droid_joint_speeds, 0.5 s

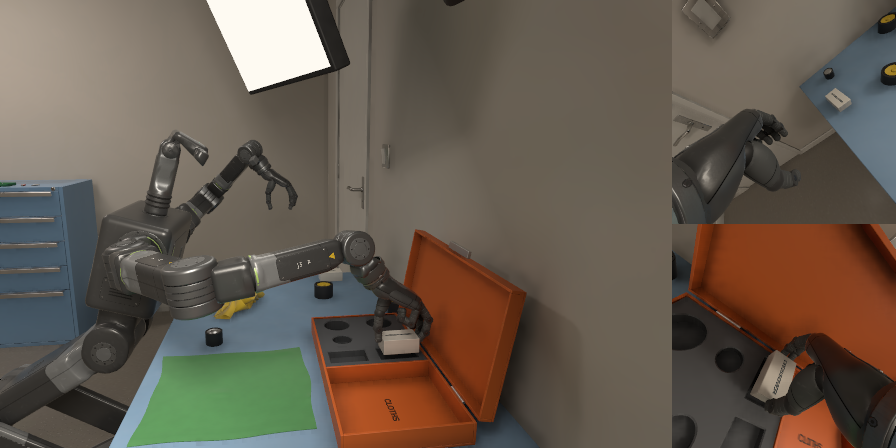R joints 115 57 -90 73 83 -63 16, 681 -402 857, 0 0 -100, 100 4 0, 71, tips 15 3 125, 23 89 125, 6 89 125, -10 42 56, -22 42 51. L joints 145 81 -83 115 94 -98 35, 430 374 1014, 0 0 -100, -100 0 0, 57, tips 15 -11 124, 21 -82 126, 4 -83 125, -12 -84 122, -27 -85 109. Torso joints 116. Base. Camera 448 -1267 1267, 11 98 -19, 99 -11 0

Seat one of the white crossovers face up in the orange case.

[-0.04, 0.03, 0.00, 0.04, -0.02, 0.03, 0.03, 0.41, 0.000, 0.000, 0.000, 0.000, 0.000, 0.000, 0.000, 0.000, 0.000, 0.000, 0.000, 0.000, 0.000, 0.000, 0.000, 0.00, 0.00, 0.00, 0.00, 0.00, 0.00, 0.00, 0.40, 0.000, 0.000, 0.000, 0.000, 0.000, 0.000, 0.000, 0.000, 0.000, 0.000, 0.000, 0.000, 0.000, 0.000, 0.000, 0.000, 0.000, 0.000, 0.000]
